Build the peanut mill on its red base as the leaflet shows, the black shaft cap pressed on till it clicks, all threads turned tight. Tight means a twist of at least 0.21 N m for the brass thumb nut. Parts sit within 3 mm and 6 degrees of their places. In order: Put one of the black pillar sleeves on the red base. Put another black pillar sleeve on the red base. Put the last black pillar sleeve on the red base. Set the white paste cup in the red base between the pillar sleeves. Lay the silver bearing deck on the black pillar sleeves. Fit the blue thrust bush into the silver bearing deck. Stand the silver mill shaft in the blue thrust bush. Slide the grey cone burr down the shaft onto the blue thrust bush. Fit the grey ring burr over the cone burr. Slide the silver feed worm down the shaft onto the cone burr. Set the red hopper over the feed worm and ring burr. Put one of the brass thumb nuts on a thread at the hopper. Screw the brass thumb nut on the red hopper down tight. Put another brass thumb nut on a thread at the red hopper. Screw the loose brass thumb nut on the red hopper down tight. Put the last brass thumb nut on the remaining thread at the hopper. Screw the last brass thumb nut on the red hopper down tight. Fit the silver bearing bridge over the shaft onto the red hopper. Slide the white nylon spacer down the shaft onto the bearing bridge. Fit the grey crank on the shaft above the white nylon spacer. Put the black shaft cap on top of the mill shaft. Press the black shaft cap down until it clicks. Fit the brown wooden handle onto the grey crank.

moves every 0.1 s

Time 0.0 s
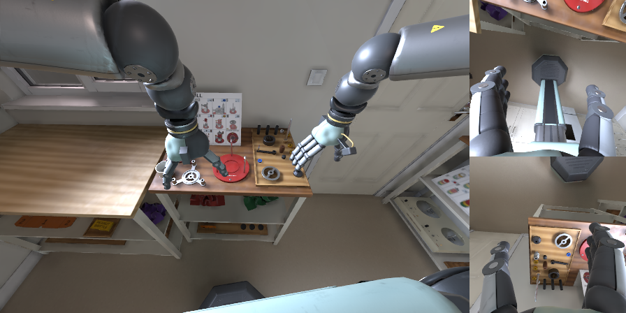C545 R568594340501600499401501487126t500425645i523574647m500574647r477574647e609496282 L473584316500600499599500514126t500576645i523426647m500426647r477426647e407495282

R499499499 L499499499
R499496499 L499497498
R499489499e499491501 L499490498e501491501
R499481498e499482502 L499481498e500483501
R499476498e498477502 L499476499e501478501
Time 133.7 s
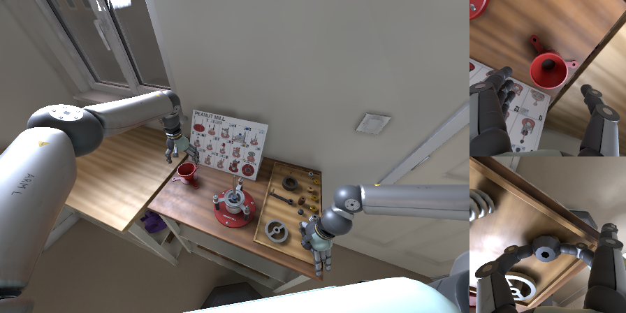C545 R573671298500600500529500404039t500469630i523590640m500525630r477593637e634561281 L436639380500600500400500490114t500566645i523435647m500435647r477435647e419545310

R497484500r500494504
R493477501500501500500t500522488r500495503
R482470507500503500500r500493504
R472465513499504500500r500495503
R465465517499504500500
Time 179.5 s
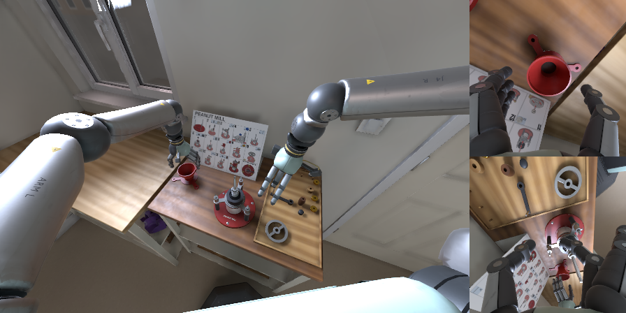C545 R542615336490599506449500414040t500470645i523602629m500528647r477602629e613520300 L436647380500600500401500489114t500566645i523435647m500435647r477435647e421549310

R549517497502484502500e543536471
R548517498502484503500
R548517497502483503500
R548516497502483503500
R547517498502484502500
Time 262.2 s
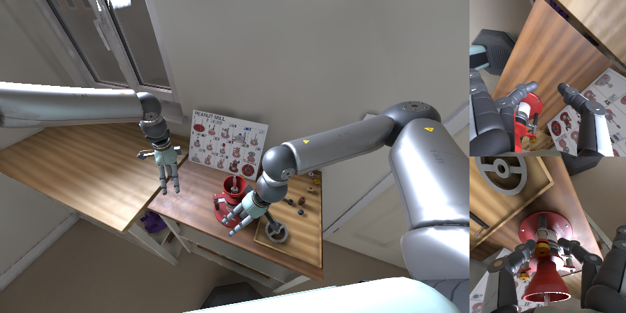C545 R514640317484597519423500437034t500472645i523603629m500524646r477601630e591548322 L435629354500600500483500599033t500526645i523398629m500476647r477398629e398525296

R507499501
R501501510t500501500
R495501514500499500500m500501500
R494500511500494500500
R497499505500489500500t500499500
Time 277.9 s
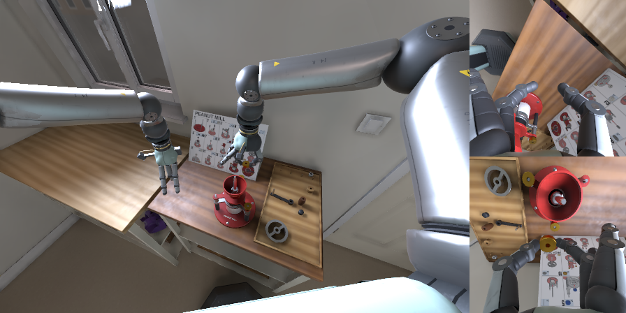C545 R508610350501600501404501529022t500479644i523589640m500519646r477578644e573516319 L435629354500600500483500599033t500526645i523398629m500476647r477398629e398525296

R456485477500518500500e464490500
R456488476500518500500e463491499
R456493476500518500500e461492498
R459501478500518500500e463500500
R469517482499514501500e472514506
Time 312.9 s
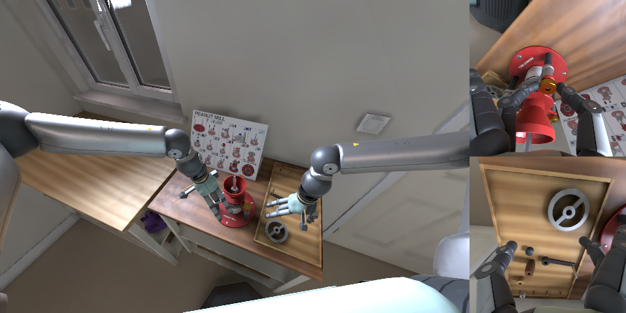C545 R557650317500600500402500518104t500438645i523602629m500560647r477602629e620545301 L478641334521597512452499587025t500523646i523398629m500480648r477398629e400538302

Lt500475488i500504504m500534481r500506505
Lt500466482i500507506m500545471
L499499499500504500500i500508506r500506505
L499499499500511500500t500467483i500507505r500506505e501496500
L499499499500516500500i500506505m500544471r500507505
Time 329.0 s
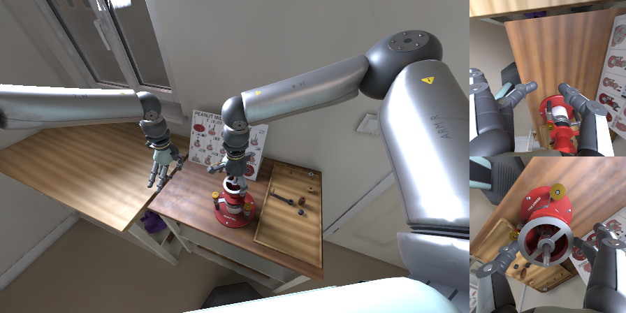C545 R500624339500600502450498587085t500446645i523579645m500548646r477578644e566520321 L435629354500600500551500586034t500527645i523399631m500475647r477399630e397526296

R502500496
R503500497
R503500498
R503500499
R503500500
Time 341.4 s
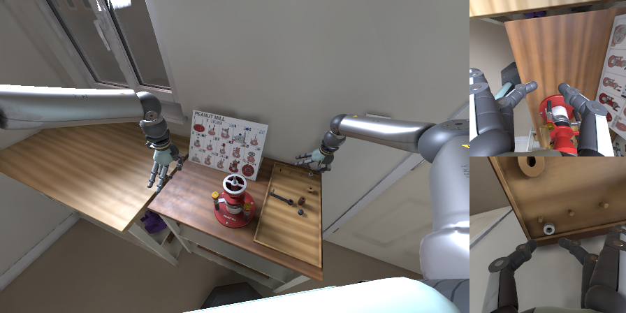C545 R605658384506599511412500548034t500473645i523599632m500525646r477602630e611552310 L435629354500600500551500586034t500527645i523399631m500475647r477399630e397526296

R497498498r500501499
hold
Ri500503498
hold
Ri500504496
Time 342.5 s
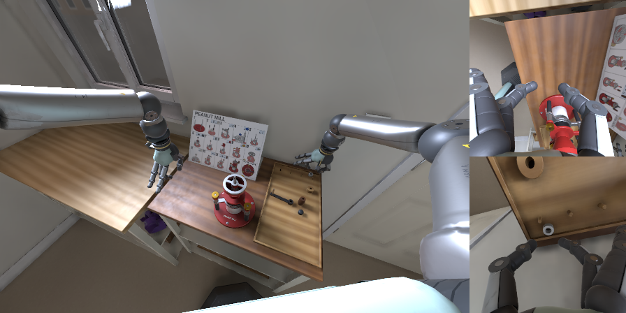C545 R604659384506599511412500548035t500473645i523602629m500525646r477603629e611552310 L435629354500600500551500586034t500527645i523399631m500475647r477399630e397526296

R497510498
R497516497
R498518498
R499515498
R499509498
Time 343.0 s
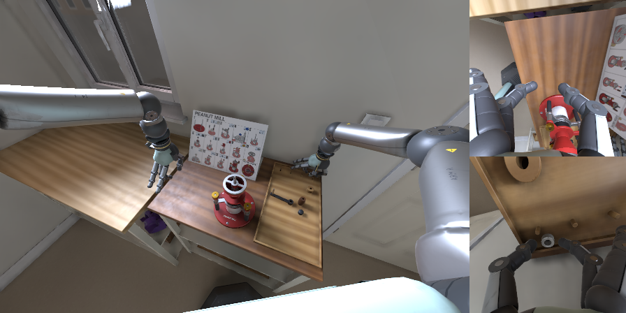C545 R603667383506599511412500548035t500473645i523602629m500525646r477603629e609556311 L435629354500600500551500586034t500527645i523399631m500475647r477399630e397526296

R499503498
R499500499
hold
Rt500504500m500497500
Rt500507500m500494500
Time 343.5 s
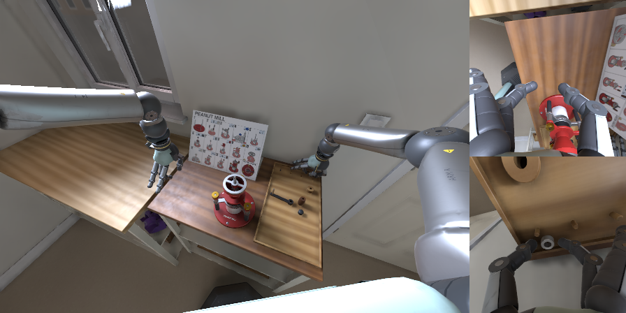C545 R603668384507599511412500548033t500474645i523602629m500524646r477603629e609557311 L435629354500600500551500586034t500527645i523399631m500475647r477399630e397526296

Rt500511500m500490500
R499499498t500502500m500498500
Rt500506498i500498502m500493498r500497502
Rt500509497i500494505m500487495r500494505
Rt500512496m500483494r500494505
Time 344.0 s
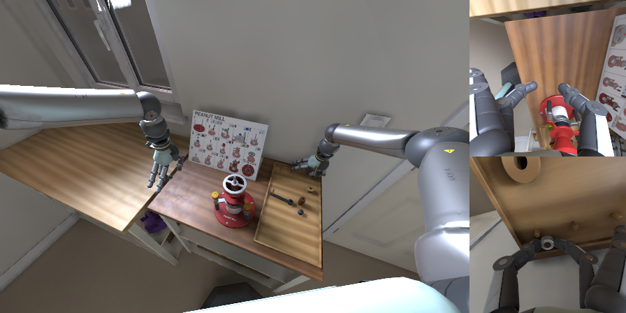C545 R603668383507599511412500548018t500481644i523599632m500517645r477599632e609557311 L435629354500600500551500586034t500527645i523399631m500475647r477399630e397526296

Rt500507498i500494505m500490497r500494505
Rt500504499i500494505m500495499r500494505
Ri500493505r500493505
Ri500493505r500493504
Ri500496502r500494504
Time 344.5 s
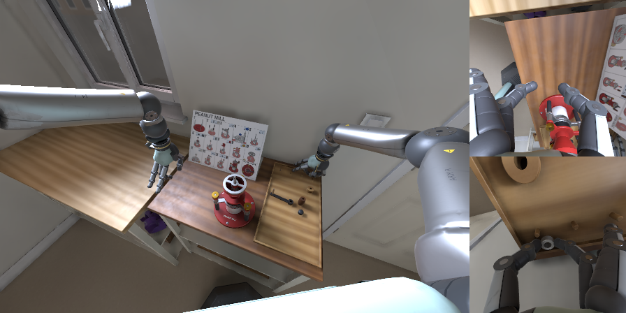C545 R603668383506599511412500548018t500481644i523590639m500517646r477589639e609557311 L435629354500600500551500586034t500527645i523399631m500475647r477399630e397526296

Ri500497502r500494503
R499494499
R498486498i500496502
R489477495i500498501r500499501
R476469489e504481497
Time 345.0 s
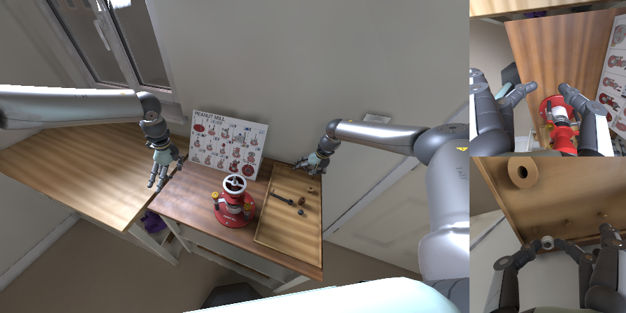C545 R600661382506599512412500548018t500481644i523586641m500517646r477585642e611554310 L435629354500600500551500586034t500527645i523399631m500475647r477399630e397526296

R465467485i500498501e504480497
R458469482e500483499
R456472481r500499500
R456474481i500498501m500492497r500498501
R454474481500500501500i500497501m500494498r500497501
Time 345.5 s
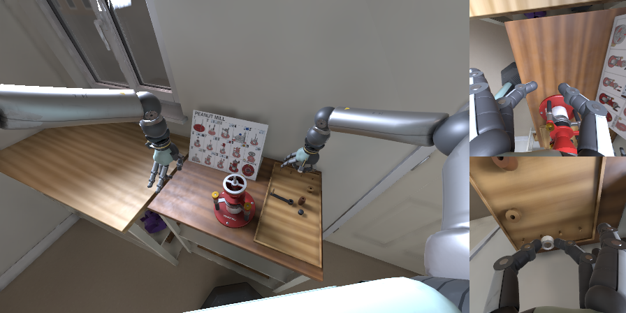C545 R578645373507599512412500548018t500481644i523584642m500517646r477583642e612545308 L435629354500600500551500586034t500527645i523399631m500475647r477399630e397526296

R455474480i500499501r500499500
R456474481e486487509
R455474481i500501499r500502499e482485511
R454474480e479484512
R454474480e476477511
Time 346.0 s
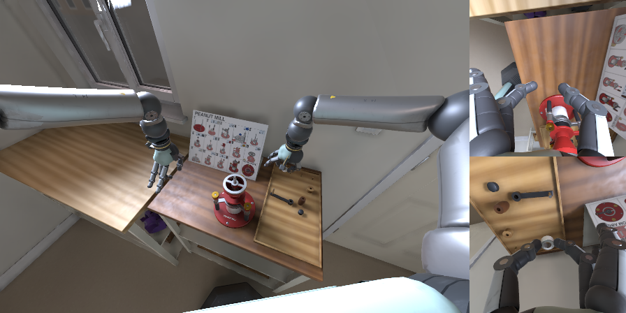C545 R553632363507599513412500548018t500481644i523583642m500517646r477584642e606537312 L435629354500600500551500586034t500527645i523399631m500475647r477399630e397526296

R455474481i500501499e472475511
R456474480e470472509
R456474480499500501500e468472508
R456474480e465470505
R456474481e464474504
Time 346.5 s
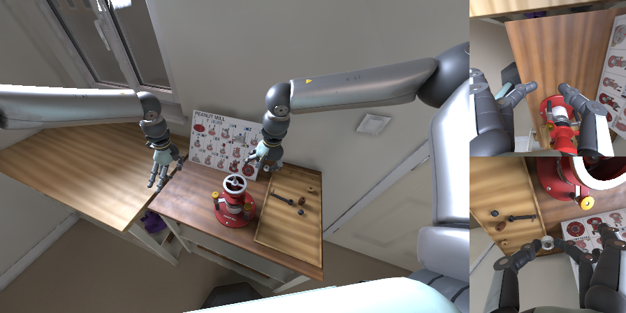C545 R529618353506599513412499548018t500481644i523584642m500517646r477584642e590521316 L435629354500600500551500586034t500527645i523399631m500475647r477399630e397526296

R456474481e465479504
R457474481e463475500
R457475481e461476498
R460479481e465485499
R464486483e469493501
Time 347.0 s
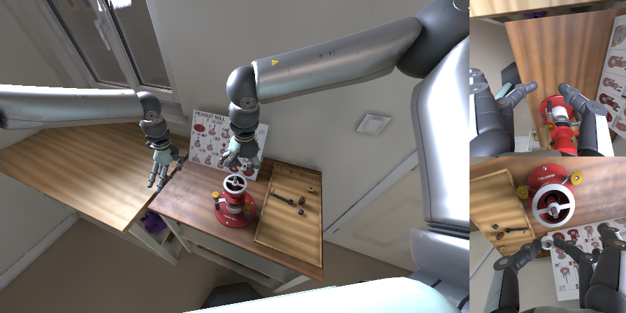C545 R506605343506599513412499548018t500481644i523584642m500517646r477584642e571509316 L435629354500600500551500586034t500527645i523399631m500475647r477399630e398526297

R474496488
R489505495
R499507498
R502503499
hold
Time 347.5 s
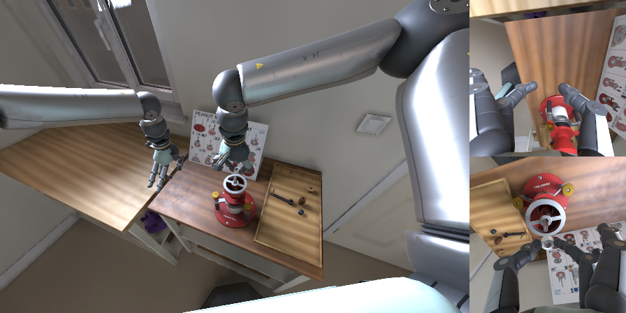C545 R501607341506599513413499548018t500481644i523584642m500517646r477584642e565509316 L435629354500600500551500586034t500527645i523399631m500475647r477399630e398526296

hold
hold
R500500499
hold
R502501500
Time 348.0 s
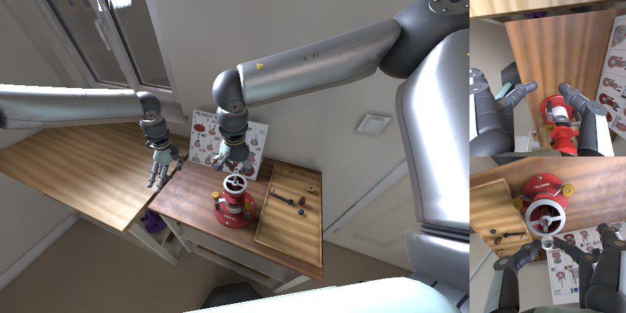C545 R501607341506599513412499548018t500481644i523584642m500517646r477584642e565509317 L435629354500600500551500586034t500527645i523399631m500475647r477399630e398526296

hold
hold
hold
hold
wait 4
R499500494
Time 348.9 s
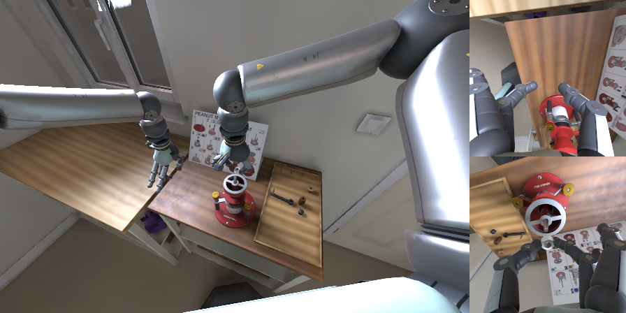C545 R501607341506599513413499548018t500481644i523584642m500517646r477584642e565510317 L435629354500600500551500586034t500527645i523399631m500475647r477399630e398526296

R497501490500500499500
R497504490
R498506492
R499506496
R500506499
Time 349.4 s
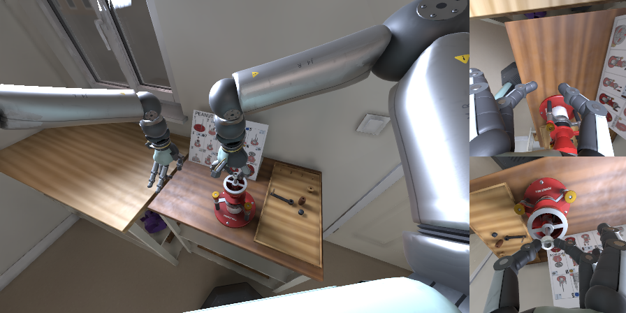C545 R500610338507599513412500548018t500481644i523584642m500517646r477584642e563511317 L435629354500600500551500586034t500527645i523399631m500475647r477399630e398526297

R501506499
R501506499
hold
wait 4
R501499498
hold
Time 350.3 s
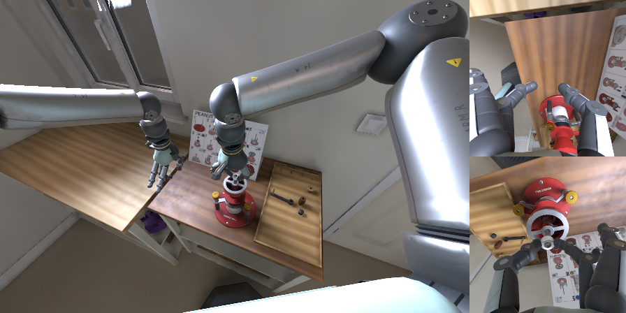C545 R500612338507599513412500548018t500481644i523584642m500517646r477584642e563512318 L435629354500600500551500586034t500527645i523399631m500475647r477399630e398526296

hold
R501499499
hold
R501500499
R501504499
R501510498
R501514499
R501516499e496507504
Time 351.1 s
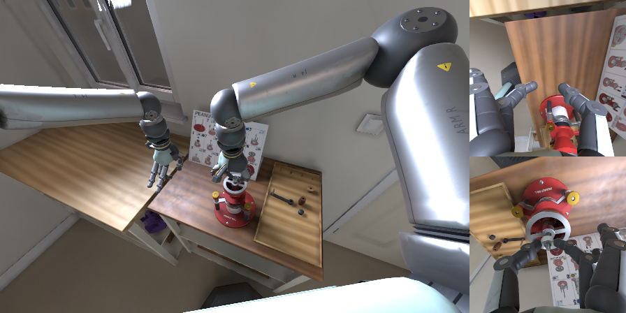C545 R500616338507599513412500548018t500481644i523584642m500517646r477584642e562515320 L435629354500600500551500586034t500527645i523399631m500475647r477399630e398526297

R501512499
R501507498
R501503498
hold
Rm500493498
hold
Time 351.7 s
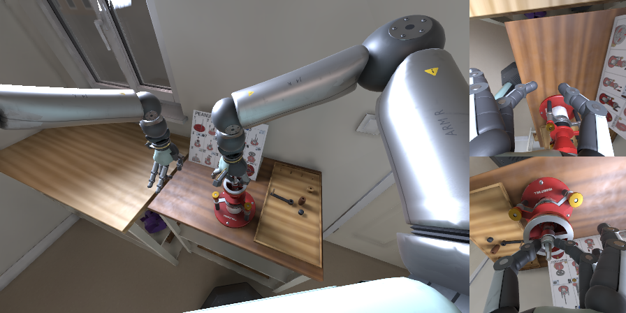C545 R500620338507599513412500548018t500481644i523584642m500517646r477584642e561516320 L435629354500600500551500586034t500527645i523399631m500475647r477399630e398526297

Rt500503499m500495498
Rt500501500m500498500
Rt500499500m500501500
hold
Rt500499500m500501500
Rt500499500m500501500
Rt500497500m500503500
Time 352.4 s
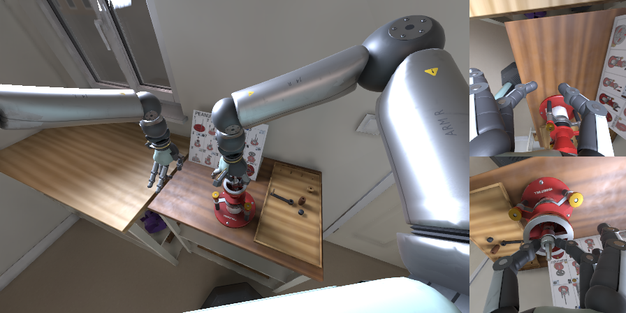C545 R500620338507599513412500548022t500480645i523584642m500519646r477584642e561516320 L435629354500600500551500586034t500527645i523399631m500475647r477399630e398526296

Rt500494500i500506497m500506500r500506497
Rt500494500i500512493r500511493
Ri500514491r500514491
Ri500512491m500502500r500512491
Ri500508494r500509493
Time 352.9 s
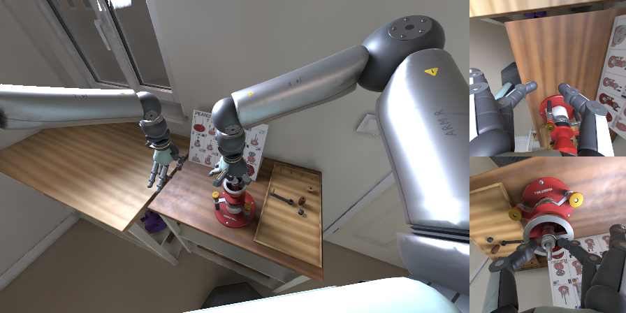C545 R500620338507599513412500548033t500474645i523598633m500525646r477598633e561516320 L435629354500600500551500586034t500527645i523399631m500475647r477399630e398526296

Rt500499500i500506496
hold
Ri500501499
Rr500501499
Ri500502498
R500498499
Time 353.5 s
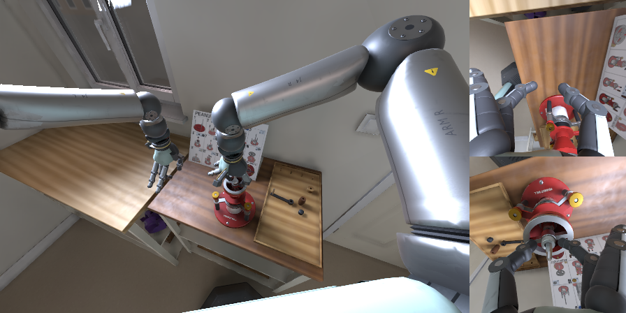C545 R500620338507599513412500548034t500473645i523600632m500525646r477602629e561516320 L435629354500600500551500586034t500527645i523399631m500475647r477399630e398526296

R500491499
R501482499t500499500m500501500
R503470499i500503497
R506462500t500498500m500502500
R512468501500500501500t500496500m500504500e515483489
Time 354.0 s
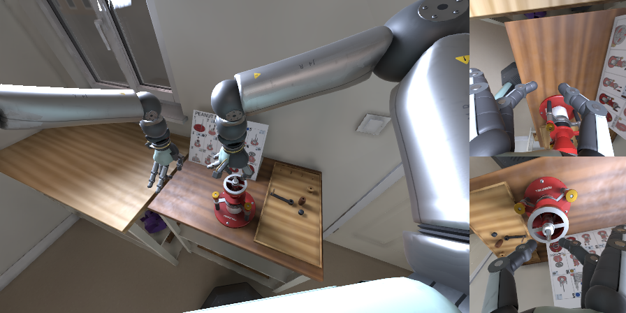C545 R501608338507599513412500548036t500472645i523601631m500526646r477602629e565510317 L435629354500600500551500586034t500527645i523399631m500475647r477399630e398526296

R517480501t500498500m500502500e517485489
R520491502499500501500t500495500m500505500e518492492
R520499503t500498500m500502500
R520505503499499501500t500495500m500505500
R520507502499500502500t500498500m500501500
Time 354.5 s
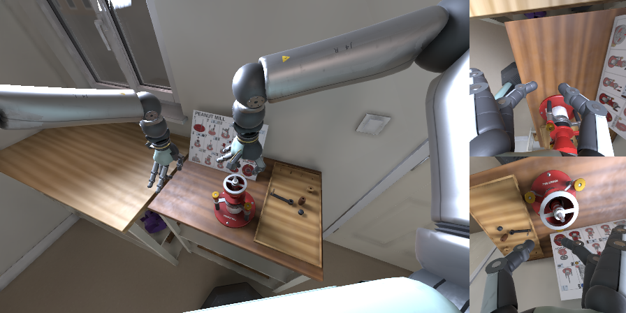C545 R511604340505599512412498548044t500468645i523601631m500530646r477602629e575507313 L435629354500600500551500586034t500527645i523399631m500475647r477399630e398526297

R520508501t500495500m500504500
R520509502499500501500t500498500m500502500
R520510502t500495500m500505500
R519510502499500501500t500499500m500502500
R519509502t500495500m500504500e518506497
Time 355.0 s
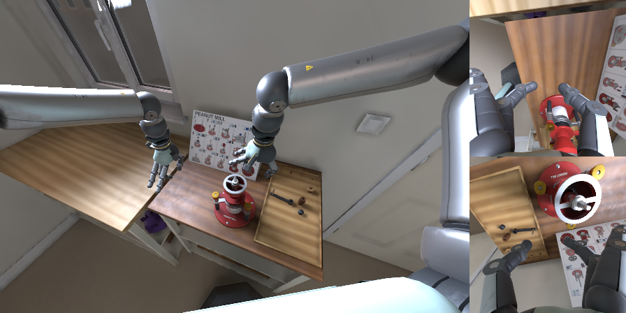C545 R521609341502600509412497548053t500464645i523601631m500535646r477602629e586511313 L435629354500600500551500586034t500527645i523399631m500475647r477399630e397526297

R520509502499500502500t500498500m500501500e517506496
R520509502t500495500m500505500
R520509502500500501500t500498500m500502500
R519509502500500501500t500496500m500505500
R519509502499500501500t500498500m500501500
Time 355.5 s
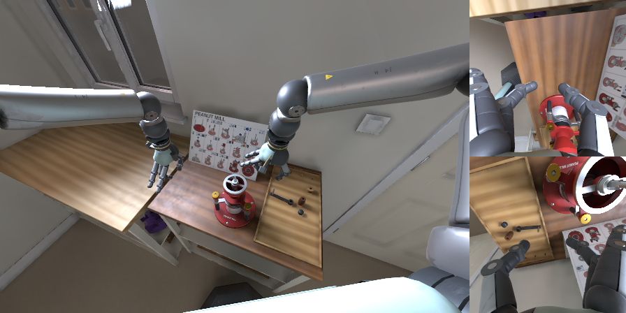C545 R532615343500600508412496548060t500460645i523601631m500538646r477602629e596515310 L435629354500600500551500586034t500527645i523399631m500475647r477399630e397526297

R519510502499500501500t500495500m500504500
R519510502499500501500t500498500m500501500
R519509502499500501500t500495500m500505500
R520509502500500501500t500499500m500501500
R520509502500500501500t500496500m500505500
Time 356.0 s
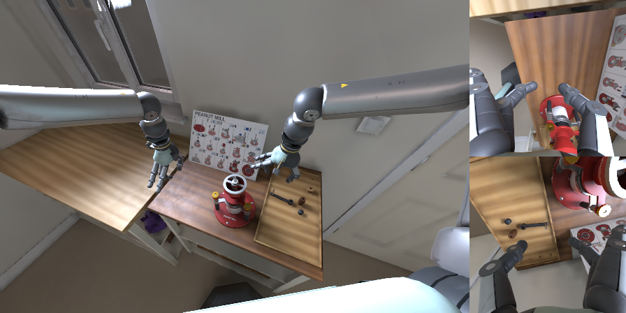C545 R543621345497600506412495548069t500456645i523601631m500543646r477602629e605521307 L435629354500600500551500586034t500527645i523399631m500475647r477399630e397526296

R519510502499500501500t500499500m500501500
R519513503499500501500t500495500m500505500
R518516503499500501500t500498500m500501500e513518497
R518520502500500501500t500495500m500504500e515524497
R518526502500500501500t500499500m500501500e514528498
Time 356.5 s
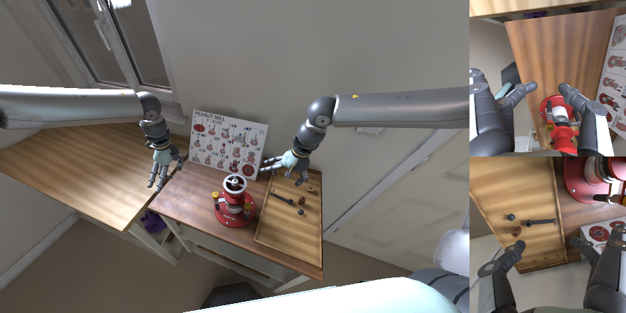C545 R553629347495600504412494548075t500453645i523601631m500546646r477602629e613530304 L435629354500600500551500586034t500527645i523399631m500475647r477399630e397526297

R514532501t500495500m500504500
R509537500500500501500t500493500m500507500
R504535500t500490500m500510500
R501531500t500488500m500512500e497523507
R499522499t500487500m500512500e497519506
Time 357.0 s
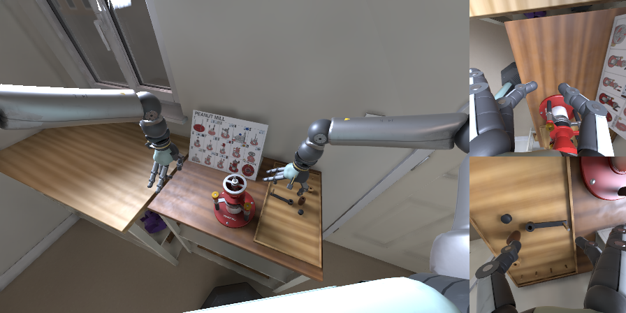C545 R558648348494600503412493547094t500444645i523601631m500556647r477602629e615542305 L435629354500600500551500586034t500527645i523399631m500475647r477399630e397526296

R499513498t500487500m500512500
R499505498
hold
Rt500497500
hold
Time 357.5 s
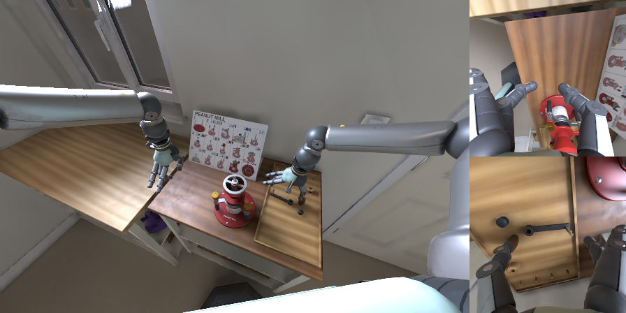C545 R558652347493600504412493547119t500431645i523601631m500568647r477602629e615545306 L435629354500600500551500586034t500527645i523399631m500475647r477399630e397526297

hold
hold
hold
R499499499
hold
R499499499
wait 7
R499504499
R499510499500501500500
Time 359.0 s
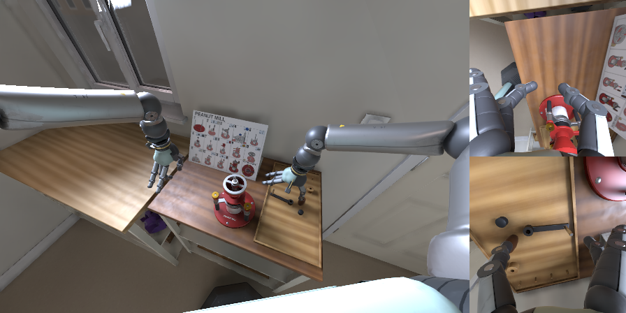C545 R557653348493600504412492547120t500430645i523601631m500568647r477602629e615546306 L435629354500600500551500586034t500527645i523399631m500475647r477399630e397526297

R500517499
R500521499
R500522498
R500520499
R499515499e497513504
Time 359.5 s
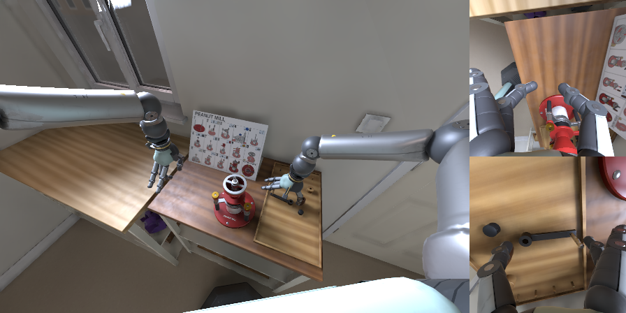C545 R557664347494600503413493548120t500430645i523601631m500568647r477602629e613551308 L435629354500600500551500586034t500527645i523399631m500475647r477399630e397526296

R499509499e498512502
R500503499e499507501
Re499504501
hold
hold
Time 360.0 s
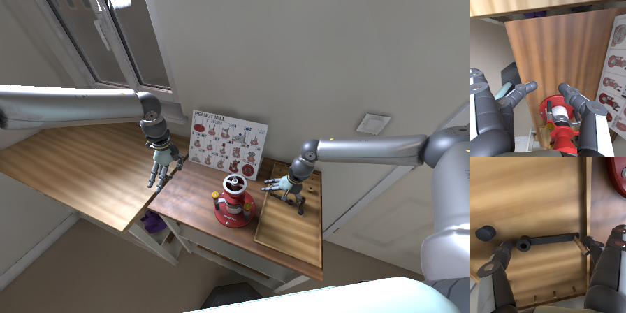C545 R557666347493600504413493548120t500430645i523601631m500568647r477602629e613554308 L435629354500600500551500586034t500527645i523399631m500475647r477399630e397526296

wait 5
R499499499
Rt500502500i500502498m500498500
Rt500506500m500495500
Rt500509500m500492500
Rt500511500m500490500
Rt500509500m500489500
Rt500507500m500500499
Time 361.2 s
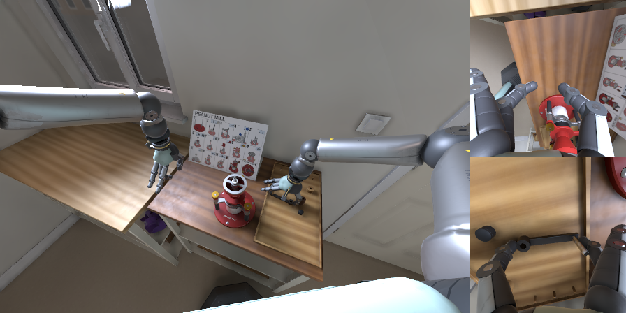C545 R557666348493600504413492548102t500439645i523600632m500559647r477602629e613554308 L435629354500600500551500586034t500527645i523399631m500475647r477399630e397526296

Rt500496501i500502498m500496501
R499499499t500500501i500500499m500490501r500496503
Rt500503502i500497503m500483502r500494505
Rt500507501i500494504m500487501r500494505
Rt500512501i500494504m500486501r500494505
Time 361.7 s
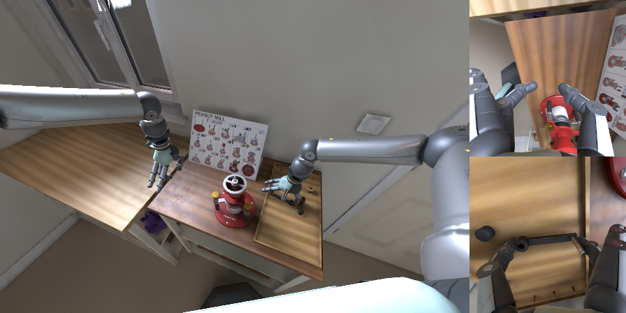C545 R557666348493600504413493548100t500437646i523596635m500555647r477598633e613554308 L435629354500600500551500586034t500527645i523399631m500475647r477399630e397526296

Ri500494504r500494505
Ri500493504r500493505
Rt500510501i500493504r500493504
Ri500493504r500493504
R499498499500499500500i500493504r500493504
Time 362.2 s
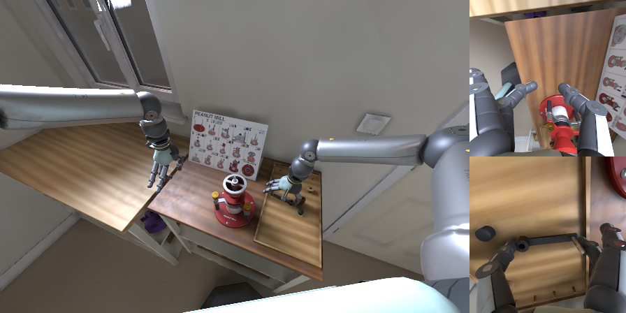C545 R557666348493600504413492548100t500438645i523586641m500556647r477588640e613554308 L435629354500600500551500586034t500527645i523399631m500475647r477399630e397526297

R498492498500497500500i500493504r500493504
R496486498500494499500i500494503m500486500r500493504
R493482497500489499500r500494503
R490481495500485500500
R489481495500482500500
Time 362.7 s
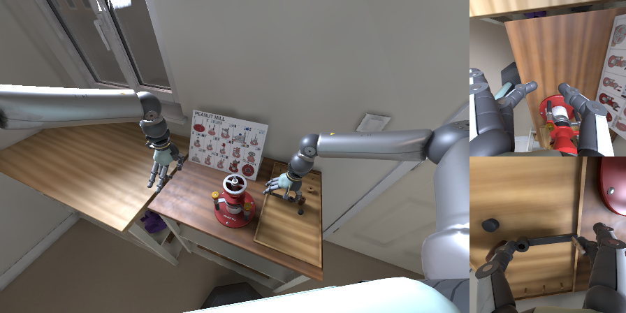C545 R554660346493600502406493534100t500438645i523579645m500556647r477579644e613551308 L435629354500600500551500586034t500527645i523399631m500475647r477399630e397526296

R488483495500481500500
R488484496500482500500e494489505
R488484495500482500500e491488506
R489483495500482500500
R489484495500482500500
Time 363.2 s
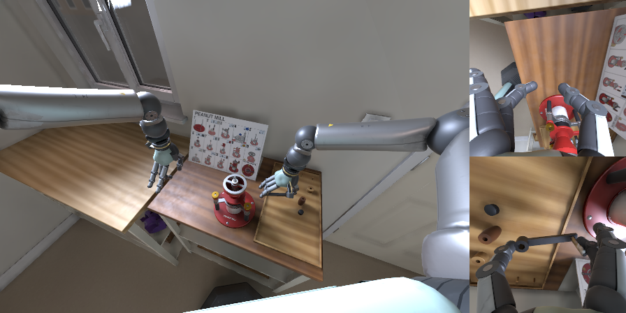C545 R548651344493600500400493499100t500438645i523579645m500555647r477579645e610545310 L435629354500600500551500586034t500527645i523399631m500475647r477399630e397526296

R489485495500482500500
R489485495500481500500
R488484495500481500500
R488484495500482500500
R489484496500482500500
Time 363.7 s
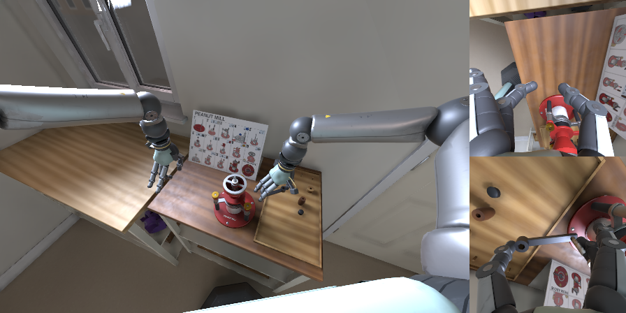C545 R542643342493600497407492464100t500438645i523579645m500555647r477579645e607540312 L435629354500600500551500586034t500527645i523399631m500475647r477399630e397526296

R489485495500482500500e489488505
R489485495500482500500e488487505
R489484495500482500500
R489484495500482500500
R489485495500482500500
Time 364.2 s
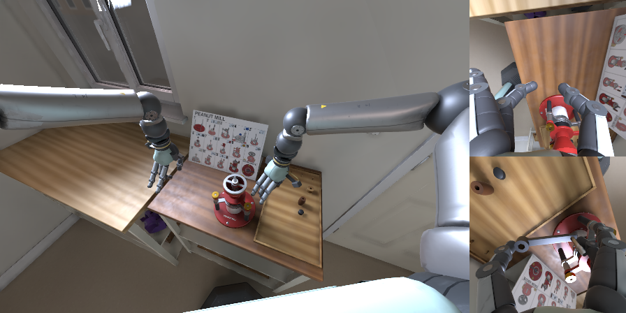C545 R536635340494600494425492435100t500438645i523579645m500555647r477579645e602534314 L435629354500600500551500586034t500527645i523399631m500475647r477399630e397526296

R488484495500482500500
R488484495500481500500
R489485495500481500500
R489485495501482500500
R489484495500482500500e487485502
